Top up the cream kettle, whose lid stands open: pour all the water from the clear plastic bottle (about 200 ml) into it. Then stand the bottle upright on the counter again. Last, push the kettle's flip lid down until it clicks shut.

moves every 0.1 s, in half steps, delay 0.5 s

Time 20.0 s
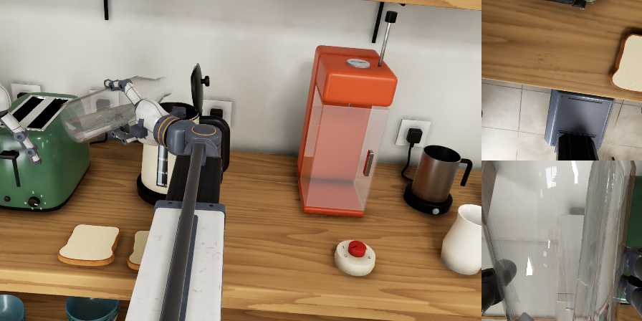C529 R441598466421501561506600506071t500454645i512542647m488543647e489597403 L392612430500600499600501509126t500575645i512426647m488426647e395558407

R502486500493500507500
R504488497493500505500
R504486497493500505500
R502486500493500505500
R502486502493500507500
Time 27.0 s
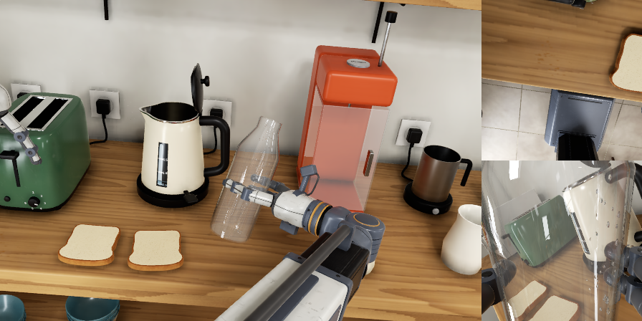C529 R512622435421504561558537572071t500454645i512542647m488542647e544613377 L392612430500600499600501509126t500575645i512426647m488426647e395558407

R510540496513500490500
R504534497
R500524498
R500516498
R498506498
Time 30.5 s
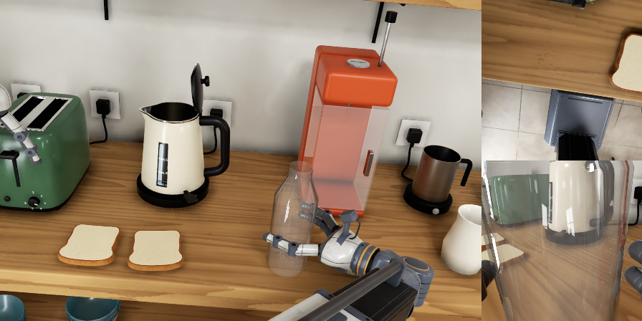C529 R534640431422505562562500578106t500438645i512561647m488560647e565628375 L392612430499600499600501509126t500575645i512426647m488426647e395558407

R485388509490500489500
R469394521487500484500
R453402534487502482500
R441416546487502482500
R430430554487502484500
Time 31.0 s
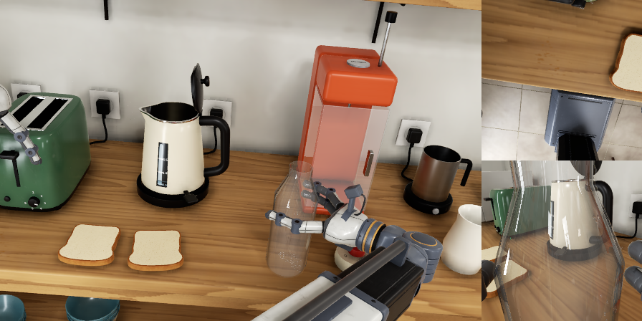C529 R533624432422507562562500578106t500438645i512561647m488560647e565617375 L392612430499600499600501509126t500575645i512426647m488426647e395558407

R423446561488502486500
R417458564490502487500
R416468567490502489500
R414474569492502489500
R414474569492504489500
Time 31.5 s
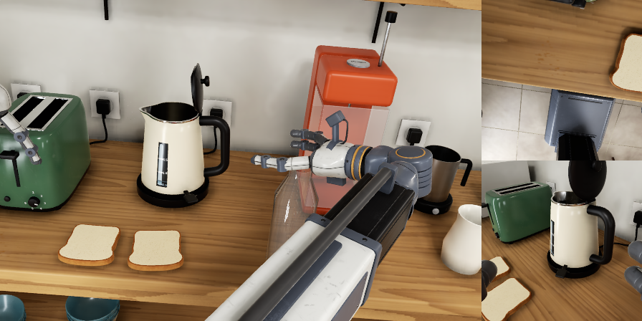C529 R523600440425525561563500578106t500438645i512561646m488560647e556588381 L392612430499600499600501509126t500575645i512426647m488426647e395558407

R416472567492504491500
R421472562494502491500
R428474556495502493500
R444478542497502494500
R464484526497502496500
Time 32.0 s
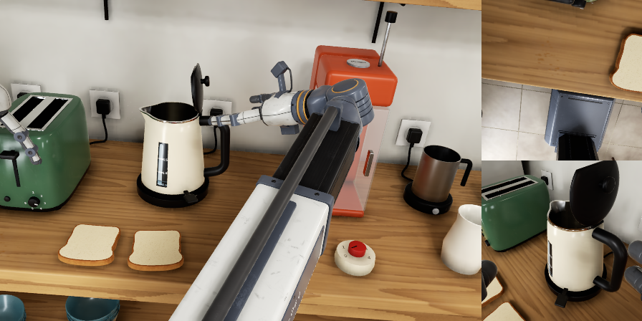C529 R502592458429539559564501577106t500438645i512561646m488560647e537573397 L392612430499600499600501509126t500575645i512426647m488426647e395558407

R484490511500500498500
R494494501
hold
hold
hold
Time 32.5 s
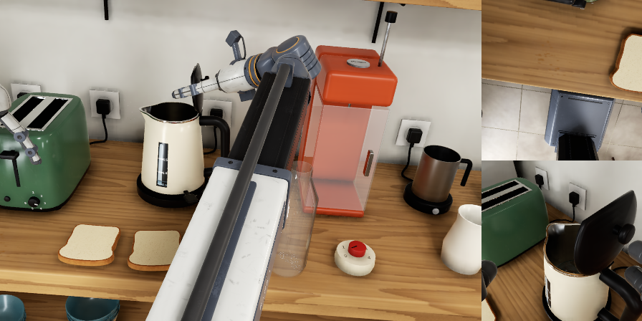C529 R484587472433547558565500576106t500438645i512561646m488560647e520564412 L392612430499600499600501509126t500575645i512426647m488426647e395558407

hold
hold
R502498498
hold
hold
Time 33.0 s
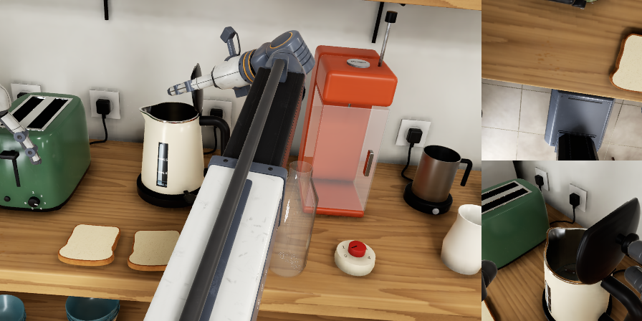C529 R483586473433547558565500576106t500438645i512561646m488560647e518563414 L392612430500600499600501509126t500575645i512426647m488426647e395558407

R501496496
hold
R495496497
R486496498
R470498501500500498500
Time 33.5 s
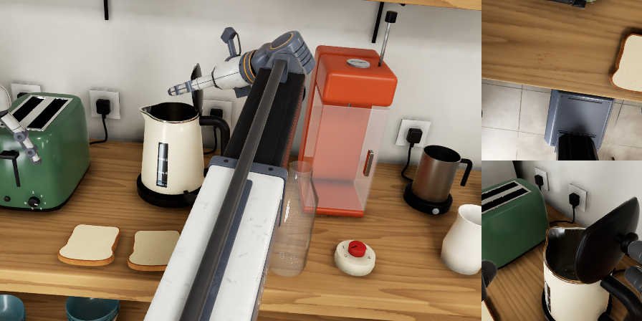C529 R483586473433547558565500576106t500438645i512561646m488560647e518563414 L392612430500600499600501509126t500575645i512426647m488426647e395558407

R452498502497500496500
R439498502495500493500
R435502501490500489500
R435510499488500486500
R435520499485500484500
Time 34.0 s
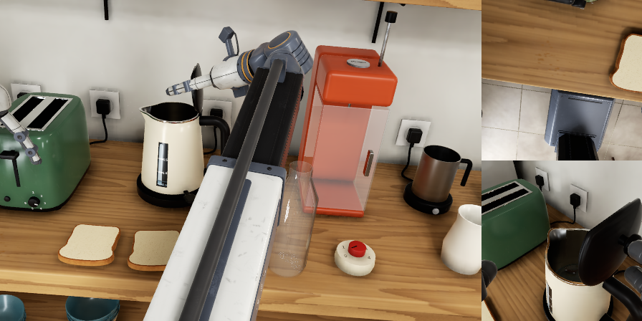C529 R481586473433547558565500576106t500438645i512561646m488560647e517563414 L392612430499600499600501509126t500575645i512426647m488426647e395558407

R441530500485500482500
R447538501485500482500
R457542499485500482500
R467544499487500484500
R478542500490500487500
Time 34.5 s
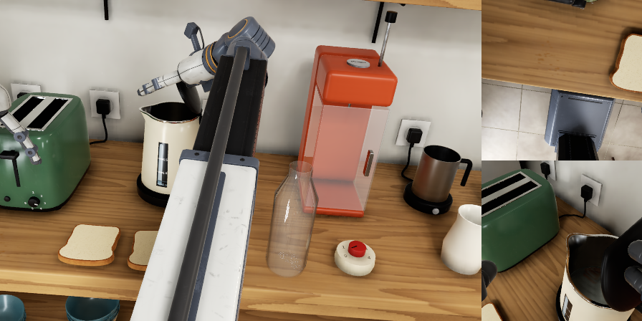C529 R466588474438557554565500576106t500438645i512561646m488560647e504560416 L392612430499600499600501509126t500575645i512426647m488426647e395558407

R488534498492500491500
R495524497
R499516496
R500508498
hold
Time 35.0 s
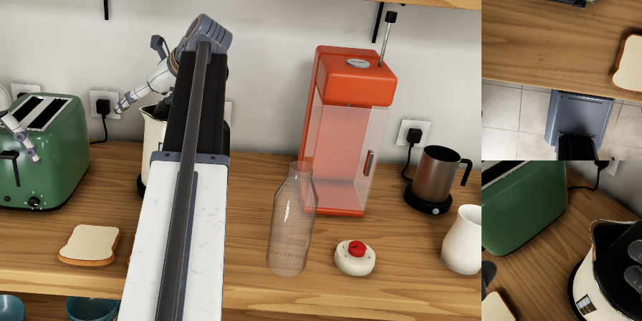C529 R455600475447572546565500576106t500438645i512561646m488560647e488561421 L392612430500600499600501509126t500575645i512426647m488426647e395558407

hold
R501482496t500497500i500503500m500504500
R504458487t500488500i500512500m500514499
R513430465t500491501m500514499
R520418440t500492500i500508500m500508500
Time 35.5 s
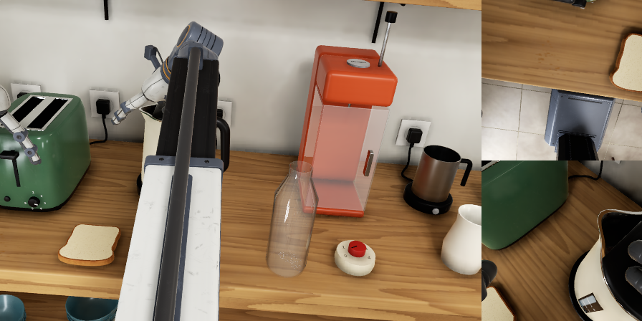C529 R454604475450574545565499576106t500438645i512561646m488561647e485564422 L392612430500600499600501509126t500575645i512426647m488426647e395558407

R527428419
R528448414m500499501
R523468429
R516482451
R508490474
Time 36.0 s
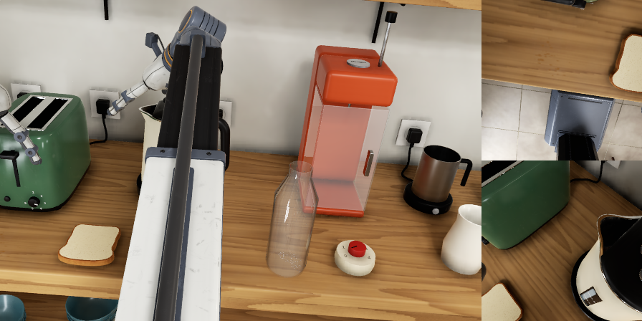C529 R455595470450574544566500575126t500428646i512572646m488574646e486558420 L392612430500600499600501509126t500575645i512426647m488426647e395558407

hold
hold
hold
hold
hold
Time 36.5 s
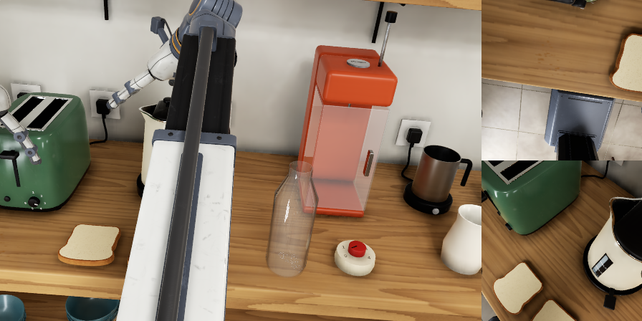C529 R461585454449574544566500575126t500425646i512574647m488574647e491549403 L392612430500600499600501509126t500575645i512426647m488426647e395558407

hold
hold
hold
hold
hold
